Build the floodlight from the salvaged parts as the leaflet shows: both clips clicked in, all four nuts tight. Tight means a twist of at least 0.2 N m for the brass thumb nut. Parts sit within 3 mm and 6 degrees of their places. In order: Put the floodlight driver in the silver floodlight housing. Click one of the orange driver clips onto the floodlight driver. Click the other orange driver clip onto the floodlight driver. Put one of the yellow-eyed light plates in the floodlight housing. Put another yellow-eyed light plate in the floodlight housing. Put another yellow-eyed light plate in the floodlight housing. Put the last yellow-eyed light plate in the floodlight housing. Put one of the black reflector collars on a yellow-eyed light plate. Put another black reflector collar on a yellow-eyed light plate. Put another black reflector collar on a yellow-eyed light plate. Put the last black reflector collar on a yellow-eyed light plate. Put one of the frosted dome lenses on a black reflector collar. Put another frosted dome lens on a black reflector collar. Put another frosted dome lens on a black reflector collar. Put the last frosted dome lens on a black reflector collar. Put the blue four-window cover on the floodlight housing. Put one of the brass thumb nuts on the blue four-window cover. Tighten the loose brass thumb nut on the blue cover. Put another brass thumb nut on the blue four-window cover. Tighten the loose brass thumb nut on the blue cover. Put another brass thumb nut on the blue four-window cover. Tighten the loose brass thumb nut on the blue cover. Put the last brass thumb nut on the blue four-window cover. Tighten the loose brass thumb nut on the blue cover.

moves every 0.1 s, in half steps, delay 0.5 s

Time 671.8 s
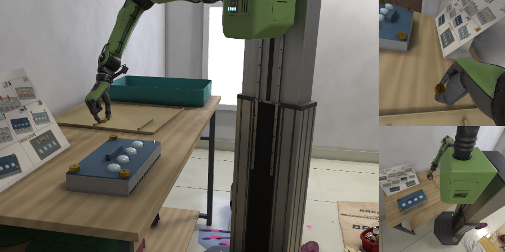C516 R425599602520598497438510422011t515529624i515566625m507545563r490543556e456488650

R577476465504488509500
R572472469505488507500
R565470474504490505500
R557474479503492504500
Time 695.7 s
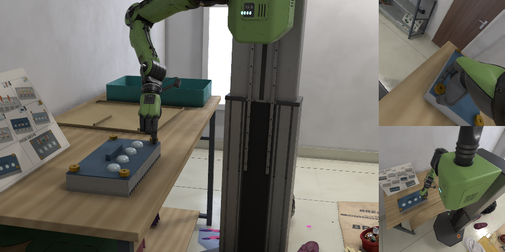C516 R473596546500600499494499400014t504527625i527568626m507544570r490542562e454507629

Ri495493498
Rt509504499i495494497
Rt510505499i494494498
Rt511505498i493494497
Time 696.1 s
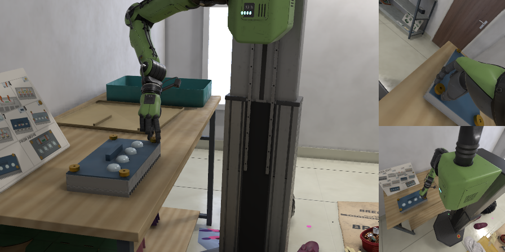C516 R473596546500600499494499400001t501536624i530559625m507544570r490542562e454507629

Rt511506498i492493497
Rt511507497i493492497
Rt510509497i495491497
Rt508510497
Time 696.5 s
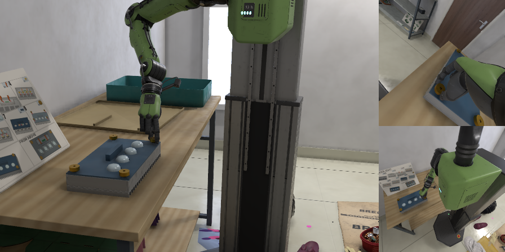C516 R473596546500600499494499400005t504533624i526562626m507544570r490542562e454507629

Rt504499500i498501500
Rt502496500i498504500
Rt502495500i499505500
Rt496497500i503503500
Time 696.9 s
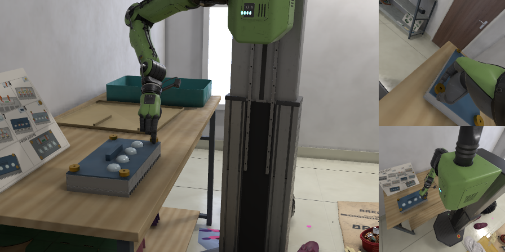C516 R473596546500600499494499400010t513529624i517565626m507544570r490542562e454507629

Rt489500500i510500500
Rt484505500i515495500
Rt485508500i514492500
Rt493509500i507492500
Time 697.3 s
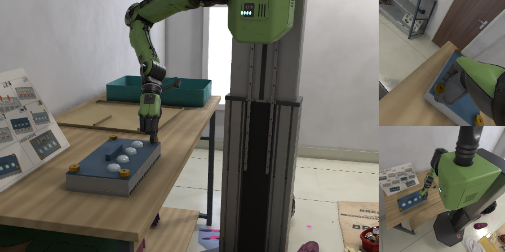C516 R473596546500600499494499400016t517526624i515569626m507544570r490542562e454507629

Rt502510499i499491498
Rt508511499i494489498
Rt509507500i494492498
hold
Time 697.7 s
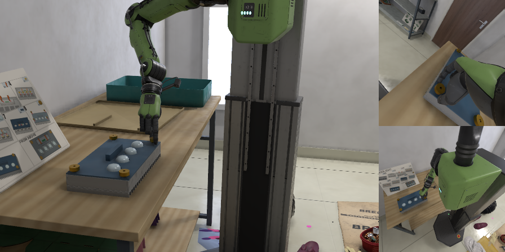C516 R473596546500600499494499400012t501528625i530566626m507544570r490542562e454507629

Rt509504499i495494497
Rt509505498i494494497
Rt510505498i493494497
Rt511506498i493493497
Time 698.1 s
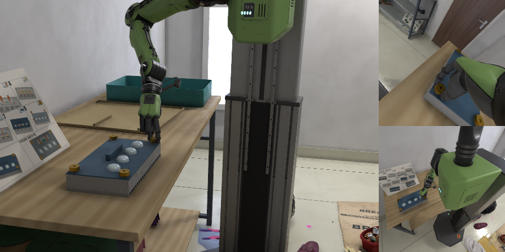C516 R473596546500600499494499400001t501536625i529559626m507544570r490542562e454507629

Rt511507497i493493497
Rt510508497i494492497
Rt509509497
Rt504499500i497500500
